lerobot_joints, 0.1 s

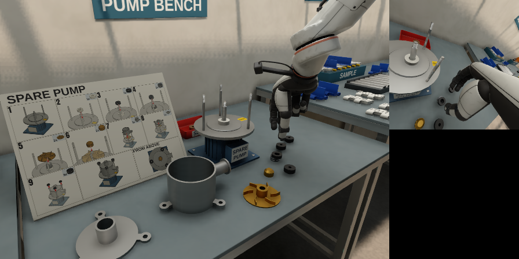R joints -18 10 137 -74 47 113, 489 10 110, -1 0 -100, 55 -83 -1, 49, tips 22 32 177, 33 102 178, 9 102 178, -14 57 94, -30 55 85. Torso joints 542. Base. Camera 215 708 426, 61 -68 -41, -75 -66 -1
{"j1.pos": -17.8, "j2.pos": 9.9, "j3.pos": 136.9, "j4.pos": -74.2, "j5.pos": 47.5, "j6.pos": 112.7, "grip.pos": 36, "thumb_x.pos": 21.6, "thumb_y.pos": 31.6, "thumb_z.pos": 176.7, "index_x.pos": 33.4, "index_y.pos": 101.8, "index_z.pos": 177.8, "middle_x.pos": 9.3, "middle_y.pos": 101.9, "middle_z.pos": 178.3, "ring_x.pos": -14.0, "ring_y.pos": 56.7, "ring_z.pos": 93.6, "little_x.pos": -30.0, "little_y.pos": 55.3, "little_z.pos": 84.5, "t1.pos": 542.2, "forward.pos": 0.0, "left.pos": 0.0, "turn_left.pos": 0.0}

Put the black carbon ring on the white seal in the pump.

{"j1.pos": -18.1, "j2.pos": 15.4, "j3.pos": 137.4, "j4.pos": -81.3, "j5.pos": 44.7, "j6.pos": 122.9, "grip.pos": 36, "thumb_x.pos": 21.7, "thumb_y.pos": 31.5, "thumb_z.pos": 176.7, "index_x.pos": 33.4, "index_y.pos": 101.3, "index_z.pos": 178.6, "middle_x.pos": 9.3, "middle_y.pos": 102.0, "middle_z.pos": 178.2, "ring_x.pos": -14.1, "ring_y.pos": 56.7, "ring_z.pos": 93.1, "little_x.pos": -30.2, "little_y.pos": 56.0, "little_z.pos": 84.5, "t1.pos": 542.3, "forward.pos": -0.1, "left.pos": 0.0, "turn_left.pos": 0.0}
